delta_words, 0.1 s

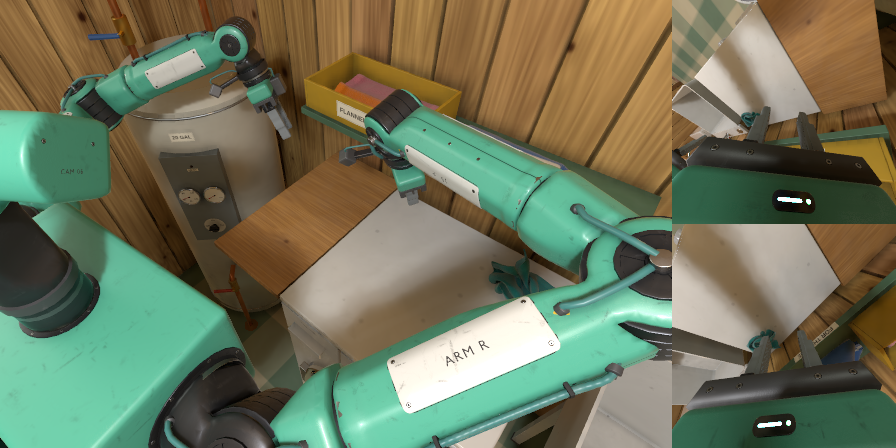R 128 526 552, 24 93 27, -19 -23 95, 40. L -132 514 750, 38 91 -15, -5 18 98, 40. Base. Camera 899, -2 75 66, 100 3 0

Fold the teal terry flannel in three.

R right 15 down 33 near 19 tipaway 2 cw 7 tipleft 1 L right 3 down 29 near 14 tipnear 2 cw 8 tipright 3 B500500500
